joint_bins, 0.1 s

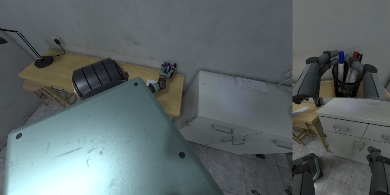R joints -1 46 89 96 -67 13, 497 -328 147, 37 70 -61, 90 -44 3, 126, tips 0 -75 146, 12 74 147, -12 74 147. L joints 1 21 70 86 34 31, 580 547 124, 79 61 0, 61 -79 -2, 14, tips 0 16 146, 12 -15 146, -12 -15 146. Torso joints 746. Camera 86 58 741, 25 44 -86, 87 -50 0

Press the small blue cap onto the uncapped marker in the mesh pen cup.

128 128 128 128 128 128 255 128 128 128 128 128 128 128 128 128 128 128 128 128 128 128 36 128 128 128 128 128 128 128 128 128 128
